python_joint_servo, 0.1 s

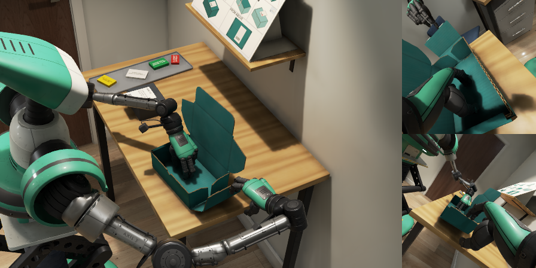R joints 57 44 -25 61 118 -106 -85, 512 -276 146, -7 50 -86, -13 85 51, 55, tips 15 12 125, 23 82 125, 7 82 125, -10 40 66, -21 39 59. L joints 52 36 -55 101 74 -67 -33, 464 28 17, 1 0 -100, -15 99 0, 54, tips 15 -12 124, 24 -82 125, 6 -81 125, -10 -41 65, -21 -39 59. Torso joints 227. Base. Camera -45 -1075 1255, 35 66 -66, 89 -45 2
right.servo_j([0.987, 0.767, -0.439, 1.060, 2.058, -1.846, -1.485])
right.gripper.move(0.055)
right.move_thumb(0.015, 0.012, 0.125)
right.move_index(0.023, 0.082, 0.125)
right.move_middle(0.007, 0.082, 0.125)
right.move_ring(-0.010, 0.040, 0.066)
right.move_little(-0.021, 0.039, 0.059)
left.servo_j([0.912, 0.623, -0.965, 1.763, 1.294, -1.171, -0.574])
left.gripper.move(0.054)
left.move_thumb(0.015, -0.012, 0.124)
left.move_index(0.024, -0.082, 0.125)
left.move_middle(0.006, -0.081, 0.125)
left.move_ring(-0.010, -0.041, 0.065)
left.move_little(-0.021, -0.039, 0.059)
torso.move(0.227)
base.move(0.000, 0.000, 0.000)

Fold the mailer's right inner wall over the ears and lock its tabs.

right.servo_j([0.995, 0.764, -0.444, 1.053, 2.052, -1.848, -1.484])
right.move_middle(0.007, 0.082, 0.126)
right.move_little(-0.022, 0.039, 0.059)
left.servo_j([0.906, 0.619, -0.979, 1.748, 1.278, -1.171, -0.579])
left.gripper.move(0.053)
left.move_thumb(0.015, -0.013, 0.124)
left.move_index(0.024, -0.081, 0.126)
left.move_little(-0.021, -0.039, 0.058)
